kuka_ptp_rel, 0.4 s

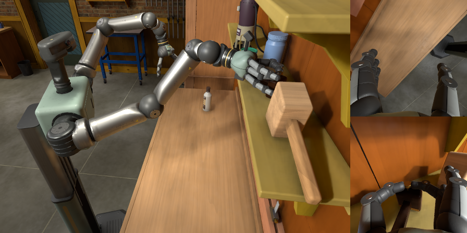R joints 96 -8 10 53 68 -25 32, 770 -444 1727, 66 -74 -7, -75 -67 -1, 10, tips 0 -17 128, 23 82 144, 0 11 130, -23 81 144. L joints 149 35 -129 86 -76 47 153, 576 246 1462, 18 -21 -96, -95 -27 -12, 126, tips 0 76 145, 23 -74 147, 0 -74 147, -23 -74 147. Torso joints 928. Camera 352 -962 2009, 16 80 -58, 98 -21 -2

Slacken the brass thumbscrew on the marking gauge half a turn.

R: PTP_REL {A1 -3.88, A2 0.58, A3 5.38, A4 14.16, A5 -7.62, A6 -16.37, A7 -8.47}
R: GRIP(0.0)
L: PTP_REL {A1 0.00, A2 0.05, A3 -0.05, A4 -0.02, A5 0.00, A6 0.00, A7 -0.06}
